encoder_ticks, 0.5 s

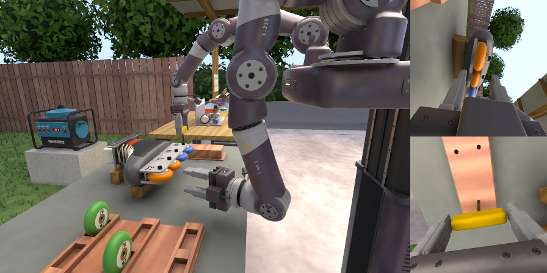R joints 14 66 19 52 1 45 -16, 556 -311 126, -3 2 -100, -3 100 2, 94. L joints 4 76 84 39 -24 -108 82, 393 125 90, 95 -32 0, 0 0 100, 42. Torso joints 878. Base. Camera 226 653 353, 22 -94 -25, -98 -22 -2
2209,2799,2266,2635,2060,2563,1861,94,2092,2913,2999,2497,1776,824,2983,42,878,0,0,2048

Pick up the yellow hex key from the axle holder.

2209,2787,2266,2642,2061,2568,1860,74,2092,2914,2999,2497,1776,824,2983,42,878,0,0,2048
